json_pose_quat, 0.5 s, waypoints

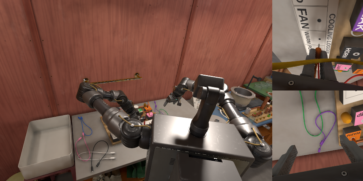R 695 15 164, 33 22 -92, -54 84 0, 90. L 480 252 105, 19 -49 -85, 93 37 0, 11. Camera -417 213 922, 86 8 -51, 13 -99 7
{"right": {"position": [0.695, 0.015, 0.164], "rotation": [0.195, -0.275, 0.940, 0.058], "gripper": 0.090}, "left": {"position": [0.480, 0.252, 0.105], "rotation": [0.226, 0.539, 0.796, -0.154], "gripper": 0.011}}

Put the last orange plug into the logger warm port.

{"right": {"position": [0.696, 0.015, 0.161], "rotation": [0.196, -0.273, 0.940, 0.056]}, "left": {"position": [0.479, 0.253, 0.096], "gripper": 0.000}}
